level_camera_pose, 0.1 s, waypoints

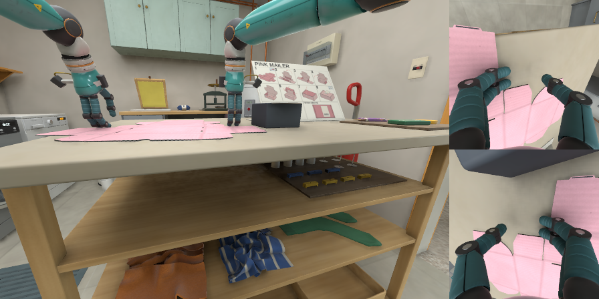R 25 37 564, -4 96 27, 8 28 -96, 54, tips 0 -38 145, 12 32 146, -12 32 146. L -370 34 525, -6 88 47, -11 -47 87, 51, tips 0 38 146, 12 -30 145, -12 -30 145. Base. Head -13 15. Camera 62, 0 25 97, 100 0 0
R506509391496596527508528404054t500500500i500500500m500500500 L407509381494588547489453587051t500500500i500500500m500500500 B500500500 E500500

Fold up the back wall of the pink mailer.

R508512387497596528505528404067i500515501m500513501 L409513376494590542487457590068i500483502m500483502
